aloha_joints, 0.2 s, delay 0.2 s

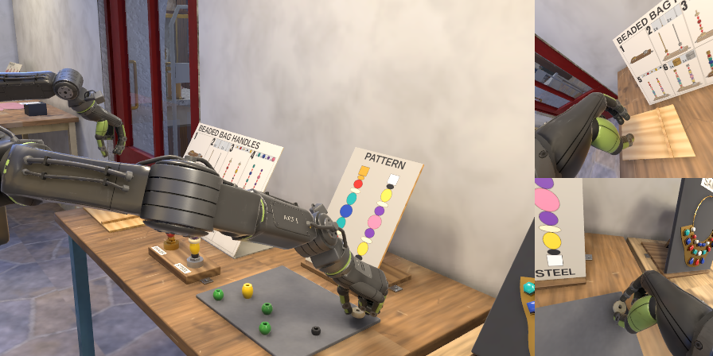R joints 87 62 -114 70 65 -32 78, 599 -497 35, 20 23 -95, 73 -68 -1, 12, tips 15 26 124, 15 62 126, 6 44 69, -10 40 61, -21 40 56. L joints 103 67 -97 108 66 -70 55, 522 330 208, 1 0 -100, -99 -17 -1, 25, tips 15 -27 125, 23 -67 125, 6 -66 126, -10 -40 66, -21 -39 60. Torso joints 378. Base. Camera -145 -1018 547, 66 70 -27, 73 -69 2
[1.794, 1.173, -1.693, 1.889, 1.153, -1.217, 0.968, 0.26, 0.015, -0.027, 0.125, 0.023, -0.067, 0.125, 0.006, -0.066, 0.126, -0.010, -0.040, 0.066, -0.021, -0.039, 0.060, 1.521, 1.081, -1.990, 1.219, 1.136, -0.558, 1.369, 0.12, 0.015, 0.026, 0.124, 0.015, 0.062, 0.126, 0.006, 0.044, 0.069, -0.010, 0.040, 0.061, -0.021, 0.040, 0.056, 0.378, 0.000, 0.000, 0.000]

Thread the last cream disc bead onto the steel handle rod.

[1.794, 1.173, -1.693, 1.889, 1.153, -1.217, 0.968, 0.26, 0.015, -0.027, 0.125, 0.023, -0.067, 0.125, 0.006, -0.067, 0.125, -0.010, -0.040, 0.066, -0.021, -0.039, 0.059, 1.530, 1.085, -1.988, 1.225, 1.140, -0.569, 1.363, 0.00, 0.015, 0.031, 0.123, 0.016, 0.059, 0.125, 0.006, 0.044, 0.069, -0.010, 0.041, 0.062, -0.020, 0.039, 0.056, 0.378, 0.000, 0.000, 0.000]
